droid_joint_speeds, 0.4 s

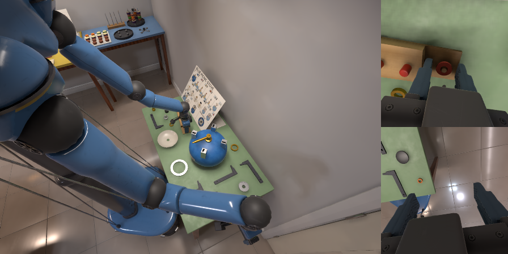R joints 39 17 98 0 -115 -39, 426 -493 328, 0 0 -100, 0 -100 0, 94. L joints -4 22 32 0 -54 -5, 485 188 27, 0 0 -100, -16 -99 0, 41. Torso joints 845. Base. Camera 257 -518 1046, 21 56 -80, 92 -40 -4

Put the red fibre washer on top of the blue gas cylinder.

[0.00, 0.00, 0.00, 0.00, 0.00, 0.00, 0.00, 0.00, 0.00, -0.01, 0.00, 0.00, 0.00, 0.78, 0.000, 0.000, 0.000, 0.000]
